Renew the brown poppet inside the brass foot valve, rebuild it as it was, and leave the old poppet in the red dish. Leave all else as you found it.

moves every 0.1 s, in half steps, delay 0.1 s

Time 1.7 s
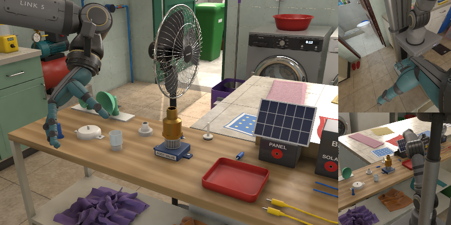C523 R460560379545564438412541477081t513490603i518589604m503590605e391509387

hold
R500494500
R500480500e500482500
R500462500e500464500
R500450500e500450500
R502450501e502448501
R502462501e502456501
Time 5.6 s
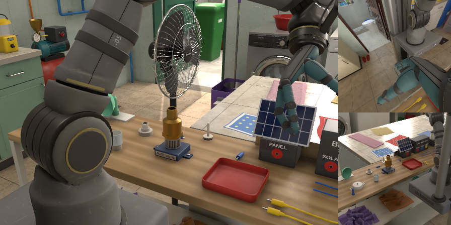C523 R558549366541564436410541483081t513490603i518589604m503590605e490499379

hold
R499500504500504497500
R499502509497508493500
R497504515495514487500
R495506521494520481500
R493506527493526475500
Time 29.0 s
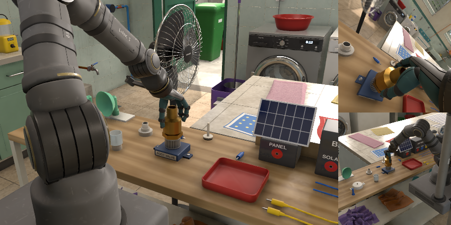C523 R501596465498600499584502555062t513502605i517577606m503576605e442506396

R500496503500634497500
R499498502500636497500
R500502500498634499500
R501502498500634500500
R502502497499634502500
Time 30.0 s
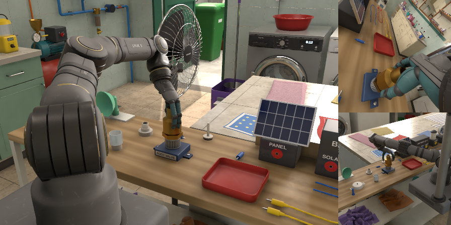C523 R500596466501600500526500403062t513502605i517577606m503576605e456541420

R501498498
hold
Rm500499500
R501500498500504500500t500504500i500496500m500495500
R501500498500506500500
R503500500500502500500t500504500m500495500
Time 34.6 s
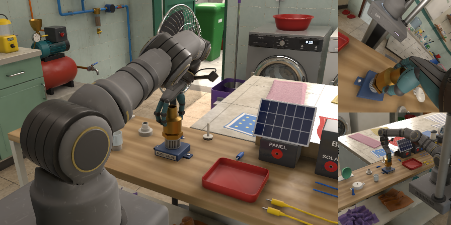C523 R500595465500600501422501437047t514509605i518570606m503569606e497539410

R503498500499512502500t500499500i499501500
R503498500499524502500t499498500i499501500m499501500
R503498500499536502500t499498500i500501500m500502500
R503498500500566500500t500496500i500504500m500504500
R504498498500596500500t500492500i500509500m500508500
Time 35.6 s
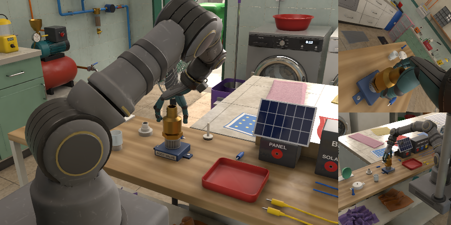C523 R500595466500600500410500544063t513501605i518577606m503577606e506517388

R502500497500626503500t500501500
R504500498500624500500
R503500500500622500500
R503500500500608500500
R501500498500594500500
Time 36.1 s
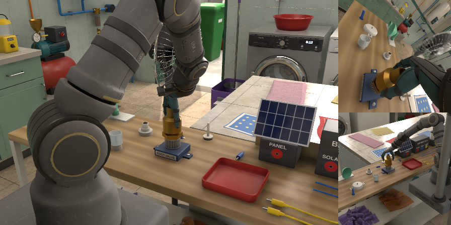C523 R500595465499600500482500598062t513502605i518576606m503577606e493501380

R501500498500584500500
R502498501501574498500
R500498503501564498500
R500498503501556498500e398496534
R502498501498552499500
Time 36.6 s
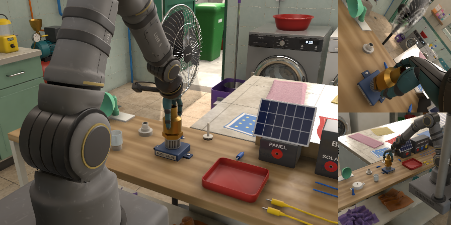C523 R500596465499600500534500594062t513502605i518576606m503577606e476496385

R502500501498556499500
R502498501498566499500e377530541
R502496501500576497500
R504496501500588497500
R503496502500602497500
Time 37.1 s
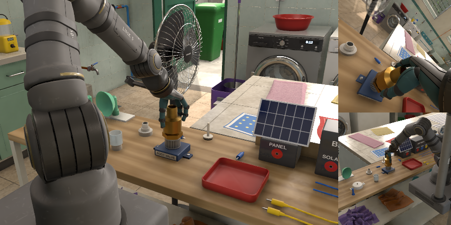C523 R501596465498600500579501561062t513502605i518576606m503577606e445503394

R500496503500614497500
R498498503498622499500
R499500502498624499500
R500502500498624499500
R501502498498624499500
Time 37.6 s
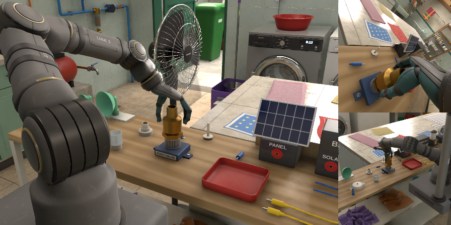C523 R500595466500600501597501475062t513502605i518576606m503577606e432526407

R502502497497624500500
R502502497499608502500
R502500497499570502500
hold
hold
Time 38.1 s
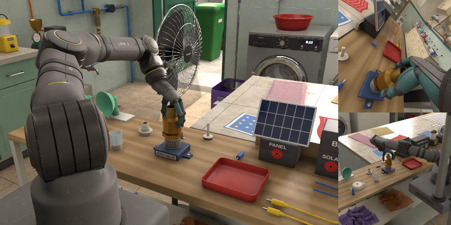C523 R500595466501600500559500419062t513502605i518576606m503577606e445537417

hold
hold
R503500500500502500500t500503500i500497500m501496500
R503500500500504500500i500496500m501495500
R501500498500500500500t500504500i500496500
R501498498499490502500t500503500i500496500m500495500
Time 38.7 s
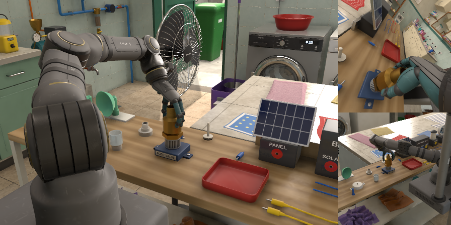C523 R500595466500600500558500418055t513505605i518573606m504573606e446537417

R501498498500478500500t500504500i500496500m500495500
R503498500500464500500i500496500m500495500
R503498500502434501500t500504500i500501500m500500499
R502498501502400501500t500513499i500492500m500495499
R500498500500378500500t501528495i500482498m500490498
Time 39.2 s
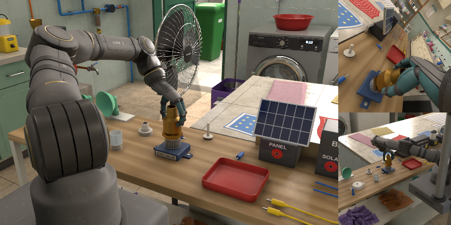C523 R500595466499600501584501446050t513508605i517571606m503570605e437531412

R501498498501370498500t503538489i500474494m500485496
R501498498501370498500
R502498497501370498500t503539488i499473494m501483496
R502500497500368500500i498474494
R502502497500372500500t502539487
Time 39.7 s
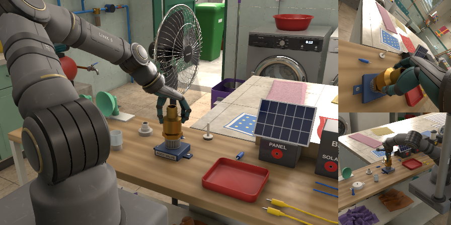C523 R500595465499600500591501542046t515509605i519569605m503568605e438509398

R503500500501396498500
R503498500503420500500
R503500500503438500500
R503500500502446501500t499539488e603480464
R503500500500448500500
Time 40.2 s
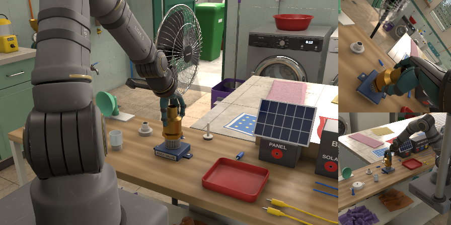C523 R500595465500600500551500586046t516510605i518569605m502568605e461497390

R503500500500446500500
R503498500502444501500e602504466
R504498501500444503500
R504498501500444503500
R504498501500430503500
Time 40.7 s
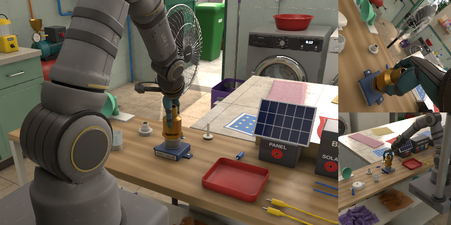C523 R500595465501600499511501599047t514510605i518569605m502569605e481497383

R504498501502406504500t499539488m502484496e597544483
R506496502502384504500
R506496502502372504500
R506496502503368502500e565578540
R506496502502368501500
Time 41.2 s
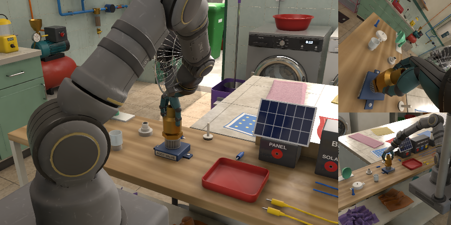C523 R500595465501600500429500571047t512509605i518568605m503568605e503510383

R505496503502370501500
R505496503499370502500
R506494502499394502500
R503490500499436502500
R503488500
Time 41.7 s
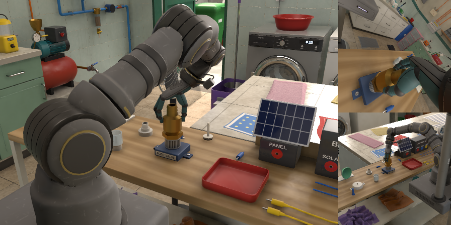C523 R500595465500600501400500495047t512509605i518569605m504569605e505525396

Rt503540488
hold
hold
Rt506539488
hold
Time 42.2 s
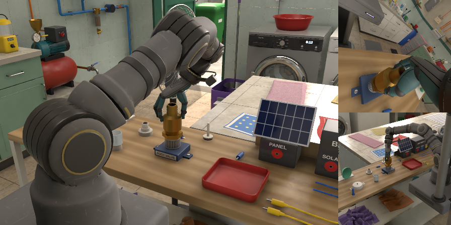C523 R500594466500600501401500490046t509510604i518569605m504567605e505527399

Rt508539488m501486497
hold
hold
R502486497500506500500
R502474497500514500500
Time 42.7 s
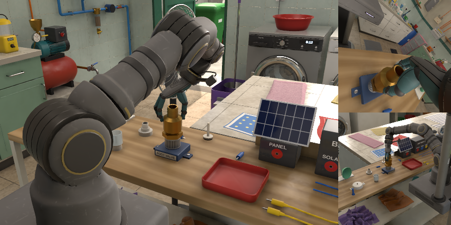C523 R500593466500600501400500491046t512509605i518569605m504566605e505527398

R502458497500528500500
R501450498500542500500
R501444498500560500500t506540487m500488497
R500446500500576500500
R491450506500590500500
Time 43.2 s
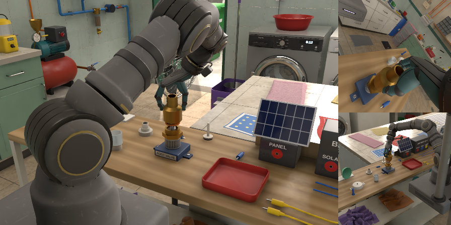C523 R501583465500600501403500526046t514509605i518569605m504566605e504515389

R477458516499596502500
R444476539499582502500
R413494562499562502500
R392504578500546500500
R386506584500540500500
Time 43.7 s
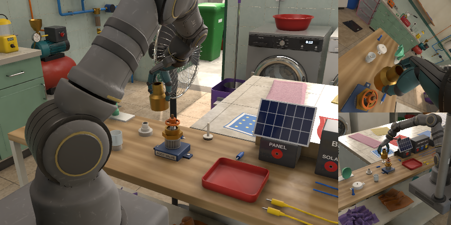C523 R487579475500600500434500575046t514509605i518569605m504566605e493504386

R387520582500536500500
R390538577500534500500
R403570569500530500500
R417596559503526500500
R435616548503520500500t502540487i499473493
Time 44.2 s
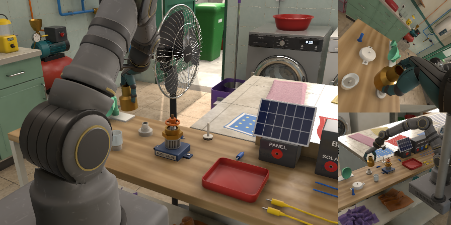C523 R464590491500600499456501590046t515509605i518569605m504566605e482508399

R450622533501516498500
R470610518
R485590507500504500500
R496560502
R500536500
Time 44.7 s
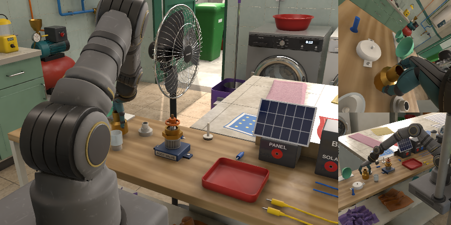C523 R458612496500600500463500593046t514509605i517569605m504566605e479519410

hold
hold
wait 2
R501506498500502500500t501521497i500486499m500494499
R501506498500504500500t499500500i500499500m500499500
R501506498498502499500t500499500i500501500m500501500
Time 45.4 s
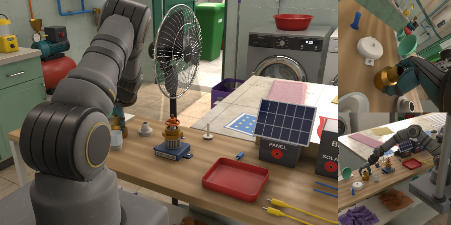C523 R458614496499600500464499593046t513509605i518570605m504566605e479520410

R501506498498498499500t500499500i500502500m500502500
Rt500499500i500502500m500502500
R501498498500500500500t500499500i500502500m500503500
R501478498500500500500t500493499i500508500m500508500
R501454498500498500500t500493500i500509500m500509500
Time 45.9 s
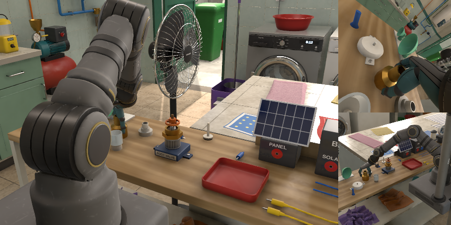C523 R457614496500600500464500593053t513506605i517573605m503570606e478520410

R503426500t500495500i500506500
R505406496502502501500t500499500i500500499
R516396484505518506500i500497500
R529394472511536512500
R543404459515554517500t500501500
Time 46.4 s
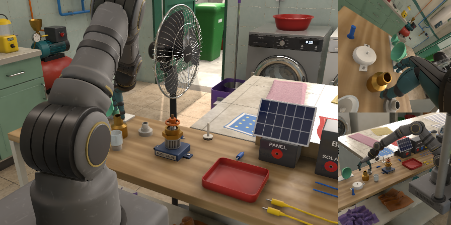C523 R459597494498600502469497595065t513500604i518578605m503578606e477508401

R550418452517566521500
R557438447517576529500
R560456442517580531500
R563474441518584534500
R564484440518584534500
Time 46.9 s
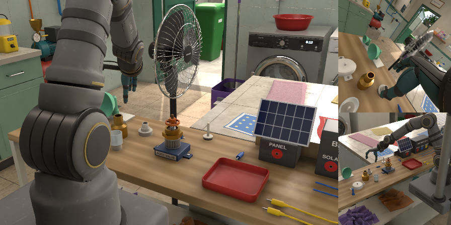C523 R470581484484597520524484596064t513501604i518577606m503578606e470495384

R562494439519584535500
R563500437520586534500
R563510437522586532500
R562516439520586531500
R562522439521586526500
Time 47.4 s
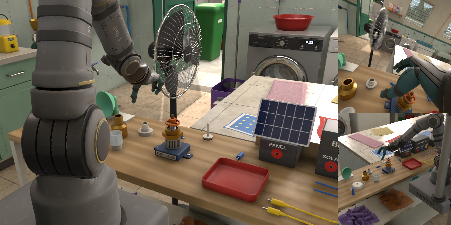C523 R484580471481586547581486557064t513501604i518577606m503578606e465491375

R559524439520584524500
R554526443519580518500
R548524448517574514500
R537520460512558511500e505506521
R527514472508540506500
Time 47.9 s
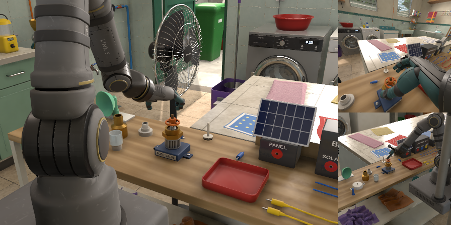C523 R496584460501576565600497503064t513501604i518577606m503578606e464491376

R515506486503522502500
R506504495
hold
R502500501
hold
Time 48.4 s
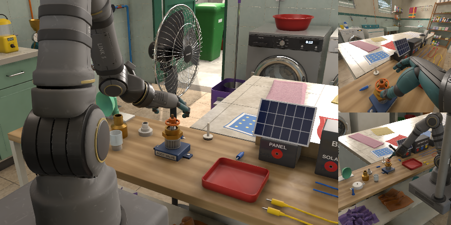C523 R499586457511574566599499485064t513501604i518577606m503578606e465492379

hold
hold
hold
R500500503
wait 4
Ri500501500m500499500
Rt500497500i499504500m500489498
Rt499493500i497508499m500470485
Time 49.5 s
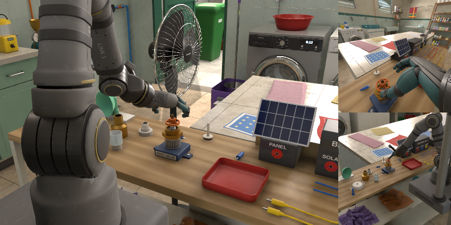C523 R499586457511574566599499485064t513500604i517579606m503575605e465492379

Rt500490499i496509498m501464469
Rt500492499i496507499m502473461
Ri498504499
hold
hold
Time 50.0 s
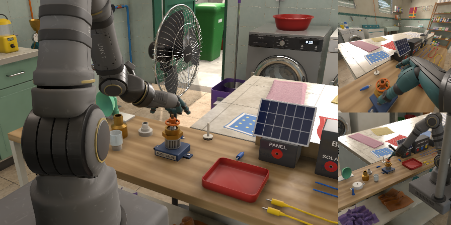C523 R499586457511574566599499485060t513490603i513589604m505537563e465492379

hold
R503502502t500505501i500489501
R504506505502500501500t500510501i500484501
R503508507t500513501i500485501
R503510507t500512500i500486500
R504510508t500511500i500487500
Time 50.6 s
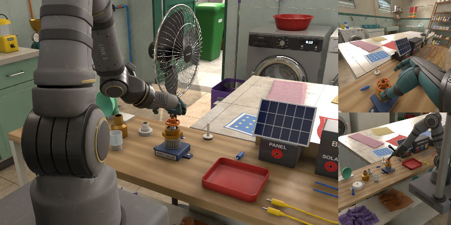C523 R499587458511574567599500485038t513503605i513570605m505537563e465493381

R503510509t500512500i500488500
R503512509t500511500i500495500
R503512509t500509500i500496500
R505512511t500509500i500497500
R505512511t500506499i501490498m500500499
